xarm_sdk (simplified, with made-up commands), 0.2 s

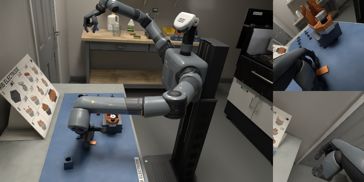R 591 -303 376, 0 0 -100, 95 -31 0, 11, tips 17 27 123, 25 66 125, 6 44 75, -13 40 66. L 577 345 9, 0 0 -100, 8 100 0, 14, tips 18 -25 107, 26 -68 109, 6 -44 75, -13 -40 67. Base. Camera 530 1074 650, -18 -87 -45, -98 15 9
right.set_servo_cartesian([590.7, -302.9, 376.2, -179.7, -0.1, 71.9])
right.set_gripper_position(101)
right.move_thumb(16.6, 26.8, 123.3)
right.move_index(25.2, 65.7, 124.5)
right.move_middle(5.6, 43.8, 75.0)
right.move_ring(-13.1, 40.0, 66.3)
left.set_servo_cartesian([576.7, 345.4, 8.7, -180.0, 0.0, 175.3])
left.set_gripper_position(125)
left.move_thumb(17.6, -25.1, 107.3)
left.move_index(25.9, -67.8, 108.5)
left.move_middle(5.6, -43.7, 75.3)
left.move_ring(-13.1, -40.3, 67.1)
base.move(0.0, 0.0, 0.0)

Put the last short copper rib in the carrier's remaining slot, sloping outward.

right.set_servo_cartesian([591.2, -302.7, 376.1, -179.7, -0.1, 71.9])
right.set_gripper_position(107)
right.move_thumb(16.6, 26.6, 123.4)
right.move_index(25.1, 65.8, 124.5)
right.move_middle(5.6, 44.1, 75.0)
right.move_ring(-13.2, 39.8, 66.2)
left.set_servo_cartesian([576.8, 345.4, 7.5, -180.0, 0.0, 175.3])
left.set_gripper_position(70)
left.move_thumb(17.6, -29.0, 107.3)
left.move_index(25.9, -62.8, 108.5)
left.move_middle(5.6, -43.8, 75.4)
left.move_ring(-13.1, -40.4, 67.2)
base.move(-0.1, 0.0, 0.0)
